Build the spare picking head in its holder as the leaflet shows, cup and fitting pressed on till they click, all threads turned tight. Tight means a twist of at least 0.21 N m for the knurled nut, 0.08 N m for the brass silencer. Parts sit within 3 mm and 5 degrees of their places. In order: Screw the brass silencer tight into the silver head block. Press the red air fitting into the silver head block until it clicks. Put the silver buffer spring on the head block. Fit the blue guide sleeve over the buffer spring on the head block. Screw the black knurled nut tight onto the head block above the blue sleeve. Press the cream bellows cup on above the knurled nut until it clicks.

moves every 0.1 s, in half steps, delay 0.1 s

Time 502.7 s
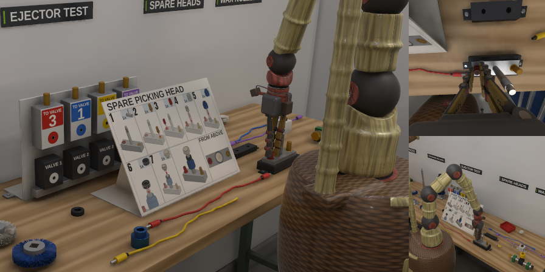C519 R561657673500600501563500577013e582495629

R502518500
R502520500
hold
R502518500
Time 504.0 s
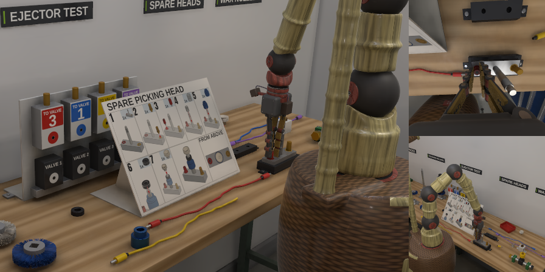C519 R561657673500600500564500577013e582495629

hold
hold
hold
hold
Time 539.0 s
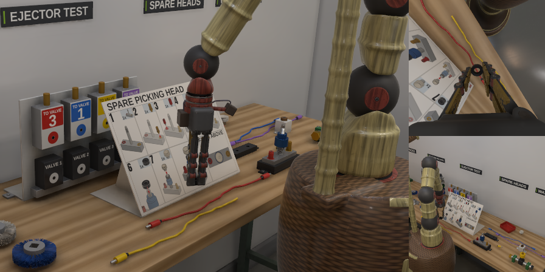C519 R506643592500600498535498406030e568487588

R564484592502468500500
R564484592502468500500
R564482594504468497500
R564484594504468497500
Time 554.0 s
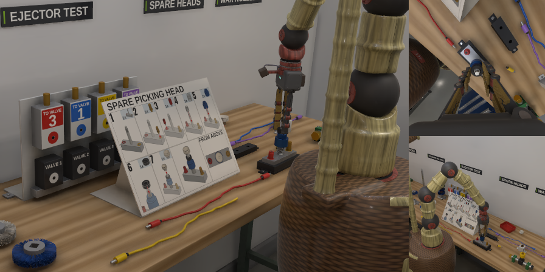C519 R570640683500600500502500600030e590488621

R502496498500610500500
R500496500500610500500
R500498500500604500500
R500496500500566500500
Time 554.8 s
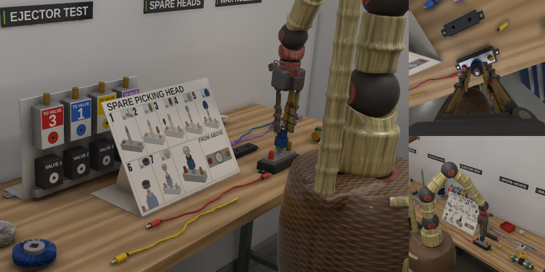C519 R570640683500600500586500552030e590488621

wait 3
R502496498500498500510
R502496498500494500508
R502496498500488500500
R502496498500476500500
R502496498500442500500
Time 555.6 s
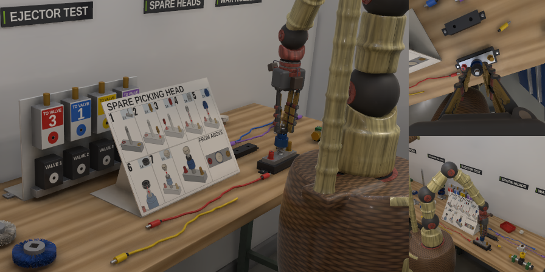C519 R570640683500600500582500557035e590488621

R502496498500410500500
R502498498502394500500
R502498498502390500500
R502498498500388500500
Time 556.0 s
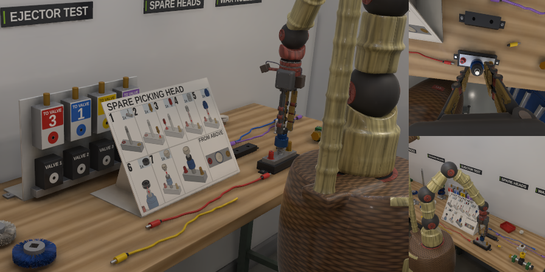C519 R570640683500600501529499596038e591488621

R502496500500390500500
R502496500500390500500
R502496500500390498500
R502498500500390498500
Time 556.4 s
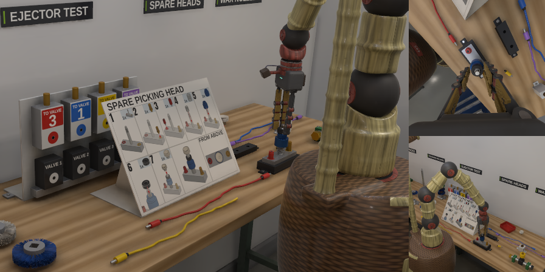C519 R570640683499600500450500587038e591488621

R502498498500390500500
R502498498500390500500
R502496498500390500500
R502496498500390500500
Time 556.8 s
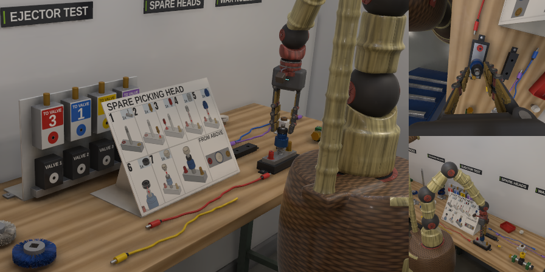C519 R570640683500600499406500533038e590488621

R502498500502390500500
R502498500502388500500
R500498498500388500500
R500496498500390500500
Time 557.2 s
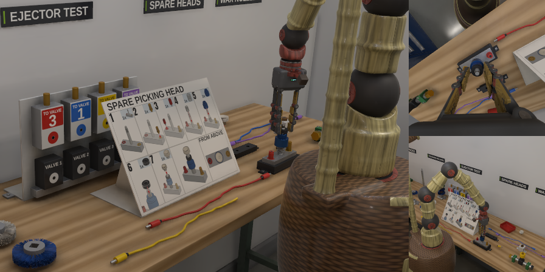C519 R570640683500600499417500444038e590488622

R502498500500390500500
R502498500502390500500
R500498498502390500500
R500496498500390498500
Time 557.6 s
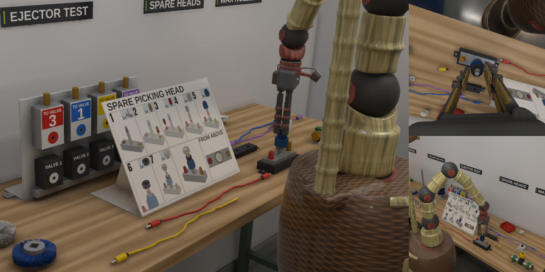C519 R570640683500600500484500401038e590489621

R500496498500390498500
R500496500500390500500
R502498498502390500500
R502498498502390500500
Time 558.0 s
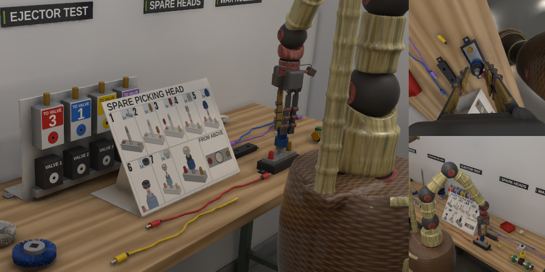C519 R570640683501600499553499415038e590489622

R501496496500390500500
R502496498500390500500
R502498498500398500500
R502498498500436500500
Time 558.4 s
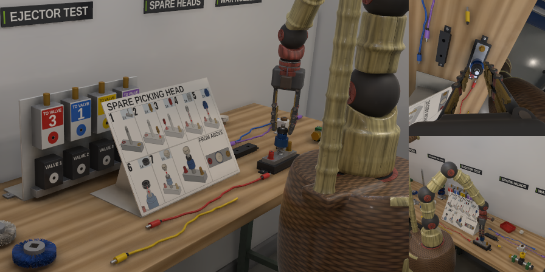C519 R570640683501600500598500481038e590488621

R502496498500476500500
hold
hold
R500498500500502500486
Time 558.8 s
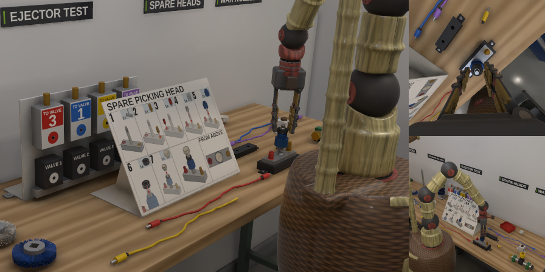C519 R570640683500600500600500510038e590488621

R500498500500506500500
R502498498500512500500
R502496498500524500500
R502496498500558500500
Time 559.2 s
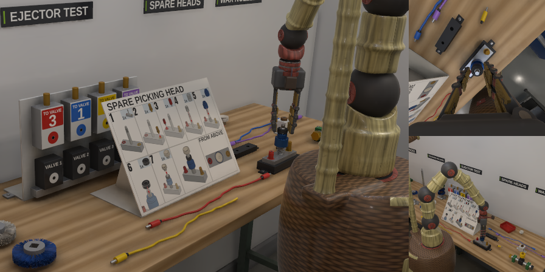C519 R570640683501600500600499503033e590488621

R502496500500592500500
R502496500500608500500
R502496500500610500492
R502496500500610500500
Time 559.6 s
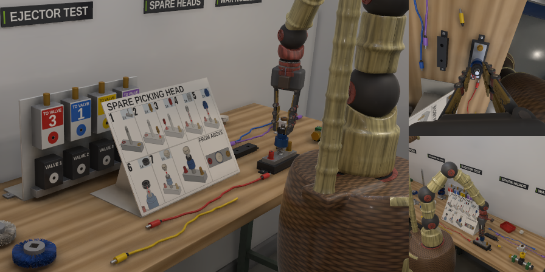C519 R570640683501600500580499440030e590488621

R502496500500610502500
R504496497500610502500
R504496497500610500500
R502498498500610500500
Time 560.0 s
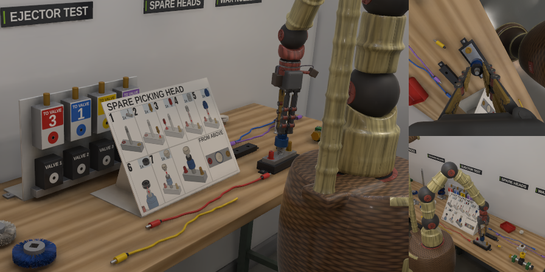C519 R570640683500600500522500402030e590488621

R502498498500610500500
R502498498500612500500
R502498498500612500500
R502498498500610500500
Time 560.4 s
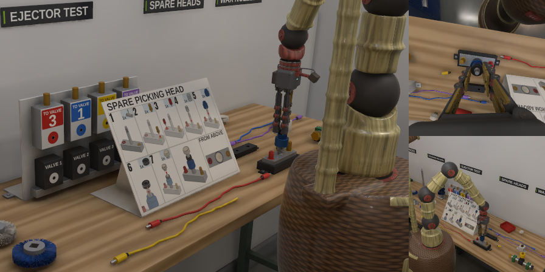C519 R570640683500600499443500418030e590489622

R501498496500610500500
R501498496500610502500
R501498496500610502500
R501496496500610500500
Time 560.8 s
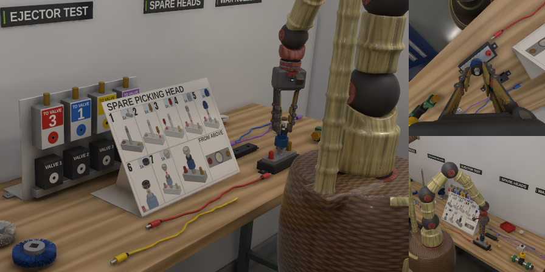C519 R570640683500600500400500495030e590488621

R501498496500610500500
R499498496500610502500
R499496496500612502500
R500498498500612502500
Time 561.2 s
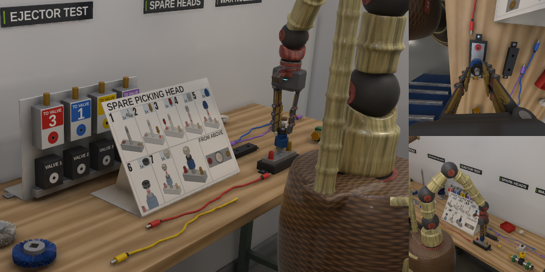C519 R570640683500600500421500562030e590488621

R500498498500610502500
R500498498500610502500
R500496498500610502500
R500496498500610502500
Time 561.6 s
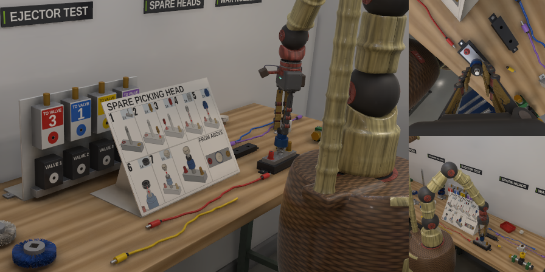C519 R570640683500600500492500600030e590488621

R500496500500610500500
R500496500500610500500
R500496500500604500500
R502496500500566500500
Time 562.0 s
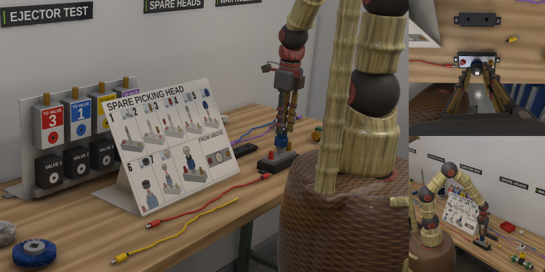C519 R570640683500600500574500567030e590488621

R502496500500524500500
hold
hold
R502496498502498500510
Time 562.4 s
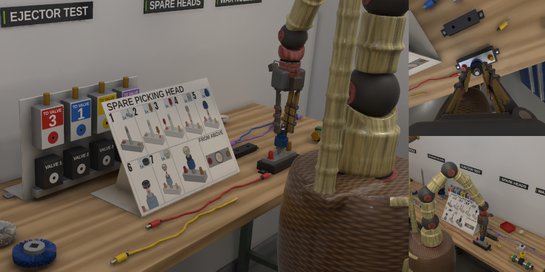C519 R570640683500600500586500552030e590488621

R502496498502494500508
R502496498500488500500
R502496498500476500500
R502496498500442500500
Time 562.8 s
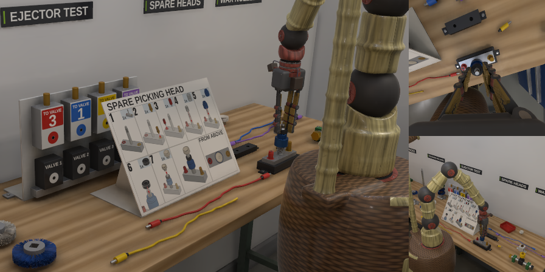C519 R570640683500600500582500557033e590488621

R502498498500408500500
R502498498500394500500
R502498498500390500500
R502498498500390500500
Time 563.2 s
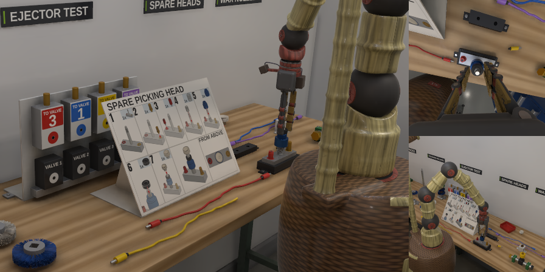C519 R570640683500600500519500598038e590488621

R502498498502390500500
R502496500502390500500
R502496500500388500500
R502496500500388500500
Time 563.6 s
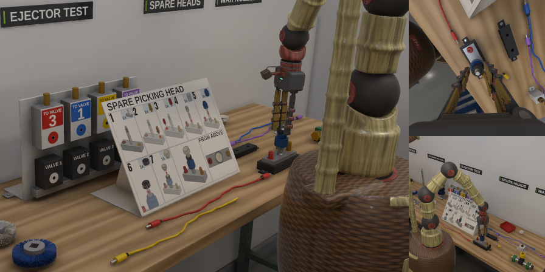C519 R570640683499600500450499587038e591488621

R502498498500390498500
R502498498500390498500
R502498498500390500500
R502496500500390500500
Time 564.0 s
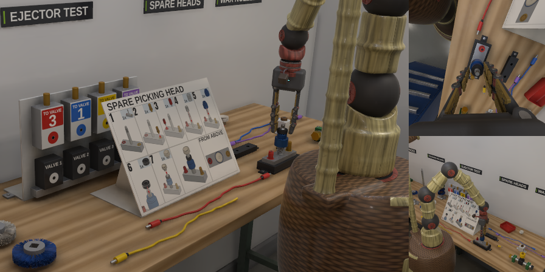C519 R570640683500600499403500522038e590489621

R502496500500390500500
R502498500500390500500
R502498498502390500500
R500498498502390500500
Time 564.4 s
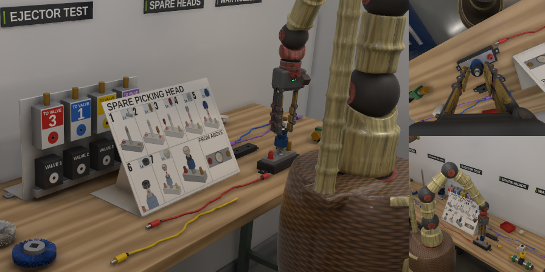C519 R570640683500600499423500436038e590489622

R500496498500390500500
R500496500500390500500
R500498500500390500500
R502498498502390500500
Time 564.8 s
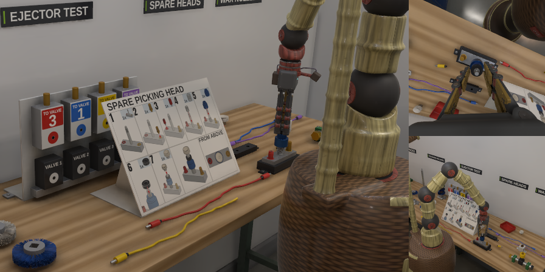C519 R570640683500600499484499401038e590489622

R502498498502390500500
R502496498500390500500
R500496498500390498500
R500496498502390500500
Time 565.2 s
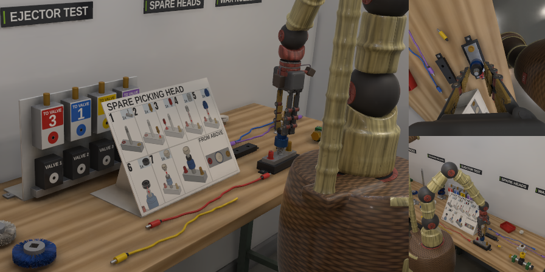C519 R570640683500600499561499421038e590489622

R500498498502388500500
R502498498500388500500
R502498498500398500500
R502496500500436500500
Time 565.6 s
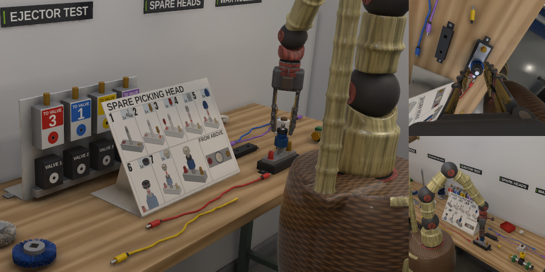C519 R570640683500600500600500491038e590489621

R502496498500476500500
hold
hold
R502498498500504500486
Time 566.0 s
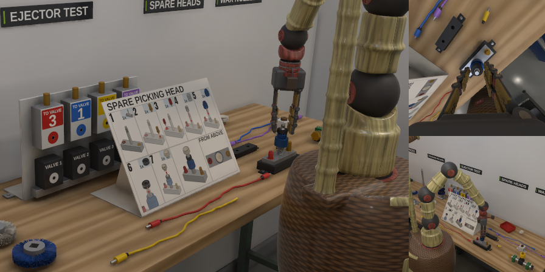C519 R570640683500600500599500510038e590488621

R502498498500506500500
R502498500500512500500
R502496500500524500500
R502496498500558500500
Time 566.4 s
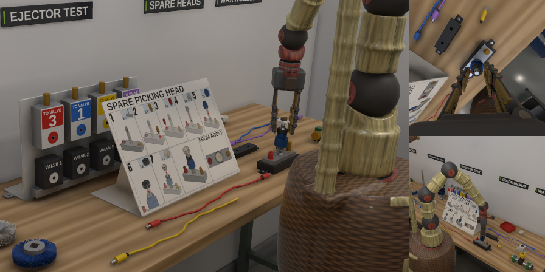C519 R570640683500600500600500503038e590489621

R500498498500592500500
R502498498500606500500
R502498498500610500500
R502498498500610500491
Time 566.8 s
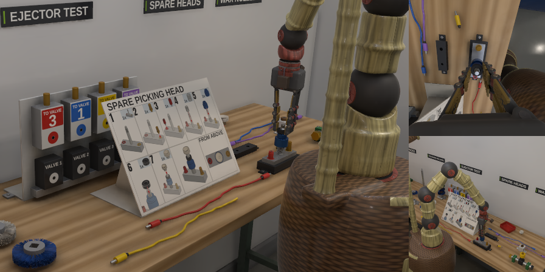C519 R570640683501600500581499441030e590489621

R502498498500610500500
R504498497500610502500
R504498497500612502500
R502498498500612500500
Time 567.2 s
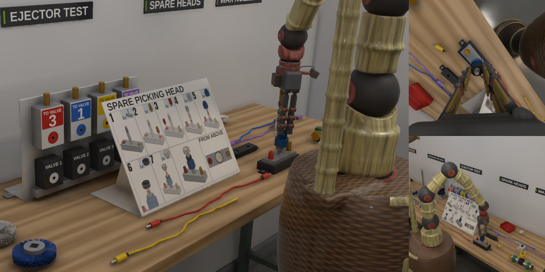C519 R570640683500600500512500401030e590489621

R502498498498610500500
R502498498498610500500
R504498497500610500500
R504498497500610502500
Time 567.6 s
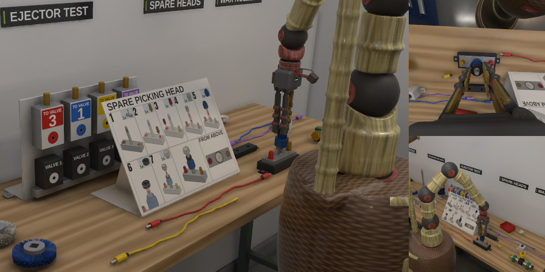C519 R570640683500600499428500431030e590489622

R502498498500612502500
R502498498500612500500
R501498496500610500500
R501498496500610500500
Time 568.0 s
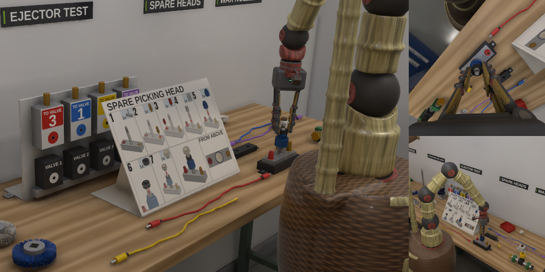C519 R570640683500600500400500496030e590489622

R501498496500610500500
R501498496500610500500
R501498496500610502500
R499498496500610502500
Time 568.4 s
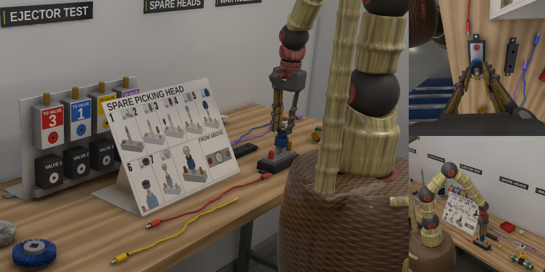C519 R570640683500600500428500570030e590489621

R499498496500612502500
R500498498500612500500
R500498498500610500500
R500498498500610502500
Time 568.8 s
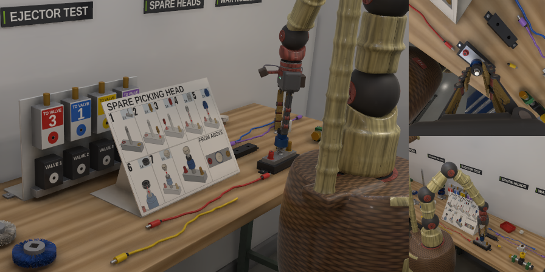C519 R570640683500600500503500600030e590488621

R500498498500610502500
R500498498500610500500
R500498498500604500500
R500498498502566500500
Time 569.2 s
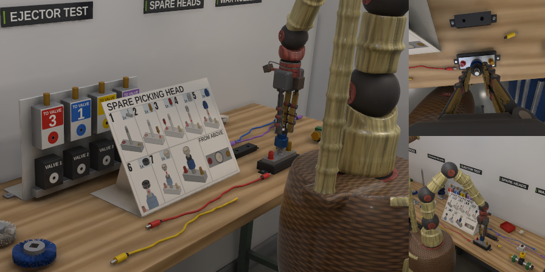C519 R570640683500600500574500567030e590489621

R502498498502524500500
hold
hold
R502498498500498500510
R502498498500494500508
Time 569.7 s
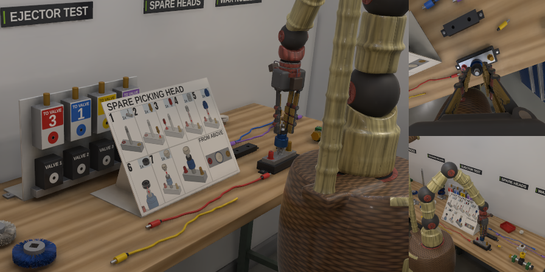C519 R570640683500600500586500551030e590489621

R502498498500488500500
R502498498500476500500
R502498498502444500500
R500496498502414500500
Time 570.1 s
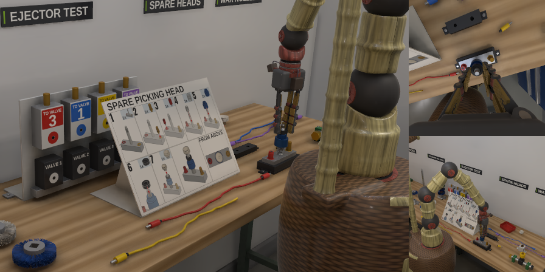C519 R570641683500600500581500559033e590489621

R500496498500400500500
R502496500500396500500
R502498500500396500500
R502498500500396500500
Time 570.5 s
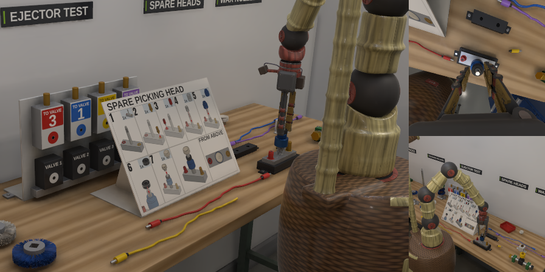C519 R570640683500600500524500597038e590489621

R502498498500396500500
R502496498502396500500
R502496498502396500500
R502496500500396498500
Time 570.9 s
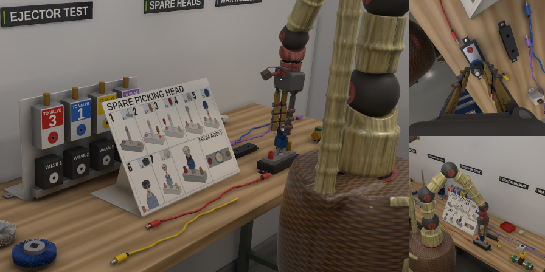C519 R570640683499600500441499581038e591489621

R502498500500396498500
R502498500500396500500
R502498498500396500500
R502496498500396500500
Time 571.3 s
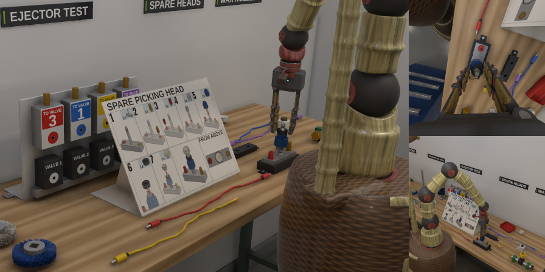C519 R570641683499600499401499517038e590489622

R502496498500396500500
R502498500500398500500
R500498500502398500500
R500498500502396500500
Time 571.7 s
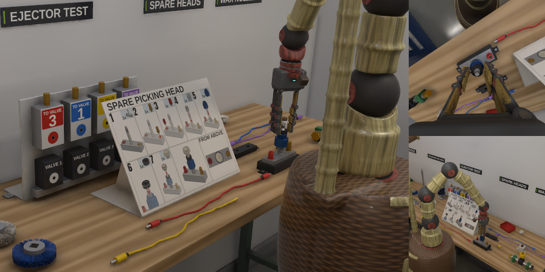C519 R570640683500600499412499452038e590489622

R502496498500396500500
R502496498500396498500
R500496500502396500500
R500498500502404500500
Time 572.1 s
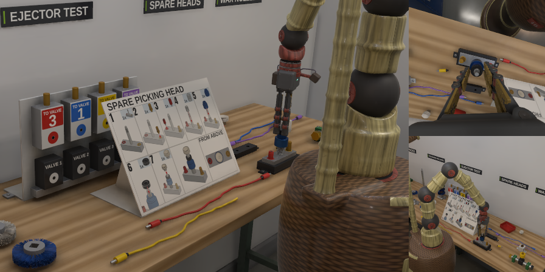C519 R570640683500600499471499404038e590489622

R502498498500440500500
R502498498500478500500
R502496498500496500500
hold
